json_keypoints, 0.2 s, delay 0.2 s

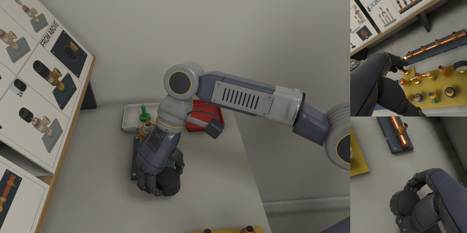R 487 -389 65, -17 -6 -98, 93 31 -18, 50, tips 15 13 125, 24 78 126, 6 78 125, -10 43 56, -22 42 51. L 425 -52 263, 0 0 -100, -100 0 0, 96, tips 15 12 123, 21 -106 124, 4 -106 125, -13 -107 122, -28 -104 102. Base. Camera 582 4 591, -23 -73 -65, -94 35 -6
{"right": {"points": [506.9, -381.8, 182.9, 454.0, -399.2, 71.1, 519.1, -377.8, 58.6], "thumb": [15.1, 13.4, 124.5], "index": [24.0, 77.7, 125.6], "middle": [6.1, 78.5, 125.5], "ring": [-10.1, 42.6, 55.9], "little": [-21.8, 41.7, 50.5]}, "left": {"points": [425.2, -52.4, 383.1, 366.9, -52.1, 263.2, 482.9, -52.1, 263.0], "thumb": [15.0, 12.0, 123.1], "index": [21.1, -105.7, 124.2], "middle": [4.0, -106.2, 125.3], "ring": [-12.5, -106.9, 121.5], "little": [-28.2, -104.4, 102.2]}, "base": [0.0, 0.0, 0.000]}

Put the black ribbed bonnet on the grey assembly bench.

{"right": {"points": [506.5, -383.1, 148.6, 459.7, -394.4, 35.3, 512.1, -382.0, 25.6], "thumb": [17.4, 40.4, 119.5], "index": [22.3, 63.7, 123.4], "middle": [5.8, 65.0, 122.3], "ring": [-10.6, 42.1, 56.2], "little": [-21.1, 40.9, 51.0]}, "left": {"points": [425.0, -52.0, 383.2, 366.8, -51.8, 263.3, 482.8, -51.8, 263.1]}, "base": [0.1, 0.0, 0.000]}
